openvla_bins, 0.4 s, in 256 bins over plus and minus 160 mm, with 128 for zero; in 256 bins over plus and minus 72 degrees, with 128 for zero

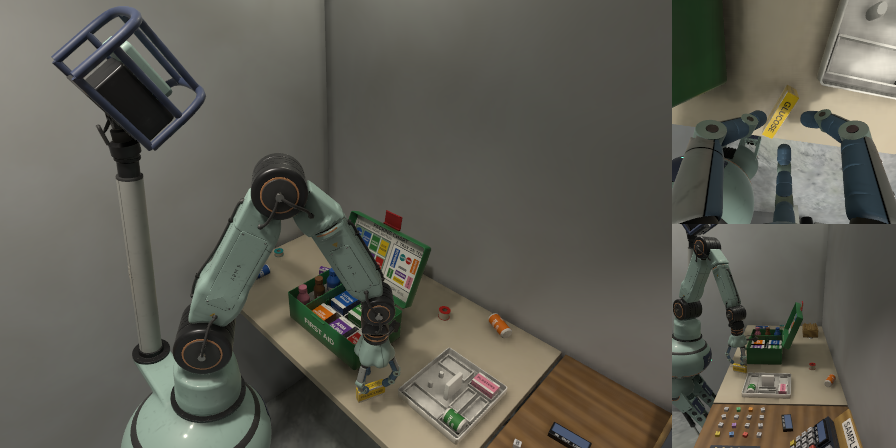R 92 389 1086, 0 86 51, 37 48 -80, 45, tips 0 -31 147, 26 15 146, -26 16 147. Base. Camera 962, -1 -86 -51

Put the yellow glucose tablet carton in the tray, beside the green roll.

128 147 139 128 128 128 69 128 131 128 126 127 128 131 126 128 128 128 128
